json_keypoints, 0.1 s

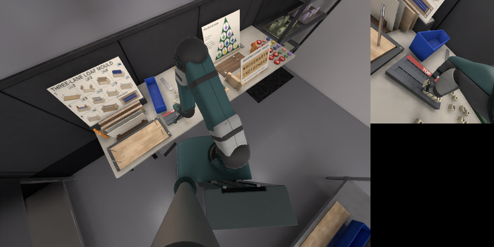R 414 207 64, 0 0 -100, 88 47 0, 3, tips 15 34 124, 16 60 125, 7 44 63. Base. Head -3 68. Camera -3 171 893, 37 -2 -93, -5 -100 0
{"arm": {"points": [413.7, 206.6, 183.7, 403.7, 201.4, 63.6, 424.3, 212.4, 63.7], "thumb": [15.1, 33.8, 124.2], "index": [15.9, 59.9, 125.2], "middle": [6.6, 44.4, 63.4]}, "base": [0.0, 0.0, 0.000], "head": [-0.046, 1.187]}

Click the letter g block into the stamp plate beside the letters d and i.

{"arm": {"points": [413.6, 206.3, 183.8, 405.1, 202.1, 63.8, 422.7, 211.5, 63.9], "thumb": [20.0, 64.8, 110.1], "index": [21.5, 30.0, 110.3], "middle": [6.6, 45.2, 62.6]}}
